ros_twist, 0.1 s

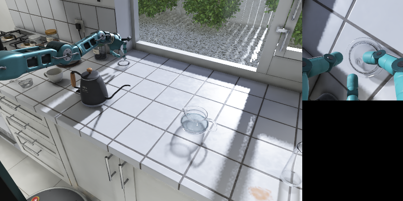R 578 588 77, 37 34 -86, -64 -58 -50, 36, tips 0 -26 152, 23 13 152, -23 13 152. Camera 472 -651 641, 18 78 -60, 97 -23 0

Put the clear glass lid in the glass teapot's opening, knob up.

twist: {linear: {x: 0.000, y: -0.002, z: -0.060}, angular: {x: 0.06, y: -0.04, z: 0.06}}
gripper: {position: 0.029}
thumb: {thumb_x: 0.000, thumb_y: 0.020, thumb_z: 0.000}
index: {index_x: -0.014, index_y: -0.008, index_z: 0.000}
middle: {middle_x: 0.014, middle_y: -0.008, middle_z: 0.000}
